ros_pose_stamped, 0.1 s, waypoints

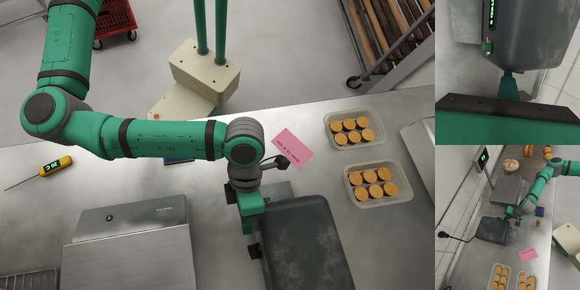R 353 710 1001, 40 40 -82, 58 58 57, 0. Camera 395 646 1617, -28 -20 -94, -58 81 0
pose: {position: {x: 0.3535, y: 0.7104, z: 1.0008}, orientation: {x: 0.364, y: 0.883, z: 0.274, w: 0.111}}
gripper: {position: 0.0000}

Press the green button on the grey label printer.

pose: {position: {x: 0.2870, y: 0.6568, z: 1.0065}, orientation: {x: 0.362, y: 0.873, z: 0.303, w: 0.126}}
